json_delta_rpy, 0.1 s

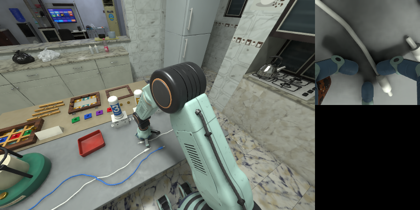R 419 94 4, 0 0 -100, -38 92 0, 30, tips 0 -23 133, 20 11 133, -20 11 133. Base. Camera 50 175 678, 66 -31 -68, -42 -91 0

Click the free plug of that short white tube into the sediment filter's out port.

{"arm": {"position": {"x": 1.1, "y": 3.7, "z": 0.4}, "rotation": {"roll": 0.0, "pitch": 0.0, "yaw": -1.5}}}
